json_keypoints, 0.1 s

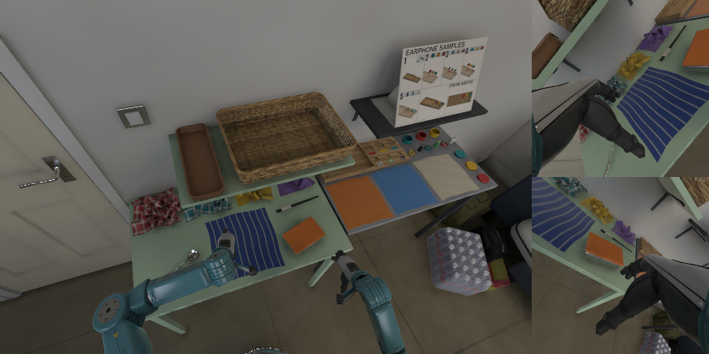R 406 -259 141, 0 0 -100, 100 0 0, 96, tips 15 -12 123, 21 106 124, 4 106 125. L 489 125 206, 0 0 -100, -100 0 0, 96, tips 15 12 123, 21 -106 124, 4 -106 125. Base. Camera 177 85 1095, 57 -11 -81, -10 -99 6
{"right": {"points": [406.5, -259.1, 260.9, 348.5, -259.2, 140.9, 464.5, -259.2, 140.9], "thumb": [15.0, -12.0, 123.1], "index": [21.2, 105.6, 124.3], "middle": [4.0, 106.3, 125.3]}, "left": {"points": [489.4, 124.8, 326.3, 431.5, 124.6, 206.2, 547.5, 124.7, 206.3], "thumb": [15.2, 12.0, 123.1], "index": [21.2, -105.7, 124.2], "middle": [4.1, -106.2, 125.3]}, "base": [0.0, 0.0, 0.000]}

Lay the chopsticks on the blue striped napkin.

{"right": {"points": [406.7, -259.2, 260.9, 348.7, -259.3, 140.9, 464.7, -259.2, 140.8]}, "left": {"points": [489.8, 124.7, 326.1, 431.8, 124.6, 206.1, 547.8, 124.7, 206.1]}, "base": [21.5, -27.4, 0.105]}
